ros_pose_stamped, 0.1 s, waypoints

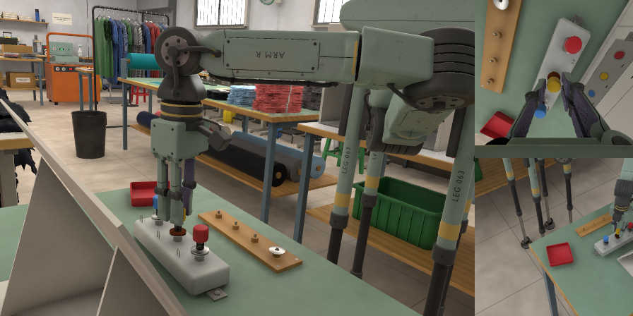R 723 -184 893, 0 0 -100, 99 14 0, 28. Camera 1133 233 1143, -77 -58 -27, -61 79 7
pose: {position: {x: 0.7226, y: -0.1840, z: 0.8929}, orientation: {x: 0.656, y: 0.754, z: 0.001, w: 0.001}}
gripper: {position: 0.0281}

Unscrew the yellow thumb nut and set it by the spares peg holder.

pose: {position: {x: 0.7228, y: -0.1835, z: 0.8924}, orientation: {x: 0.878, y: 0.479, z: 0.001, w: 0.001}}
